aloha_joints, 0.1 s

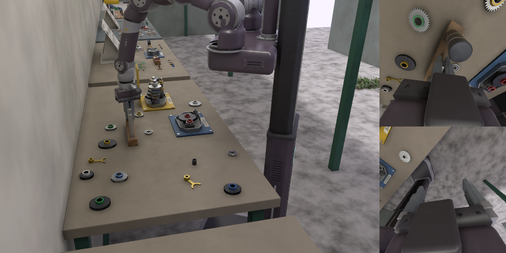R joints 54 12 23 119 1 26 -55, 240 -434 311, 0 0 -100, 0 -100 0, 94. L joints -4 61 28 74 0 18 -39, 473 159 74, -1 0 -100, -68 -73 1, 9. Torso joints 925. Base. Camera -217 1331 648, 31 -85 -43, -94 -33 -1
[-0.070, 1.063, 0.481, 1.284, -0.003, 0.322, -0.676, 0.09, 0.944, 0.211, 0.401, 2.079, 0.010, 0.452, -0.954, 1.00, 0.925, 0.000, 0.000, 0.000]

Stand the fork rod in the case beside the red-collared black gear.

[-0.070, 1.053, 0.483, 1.292, -0.002, 0.324, -0.677, 0.00, 0.944, 0.211, 0.401, 2.079, 0.010, 0.452, -0.954, 1.00, 0.925, 0.000, 0.000, 0.000]
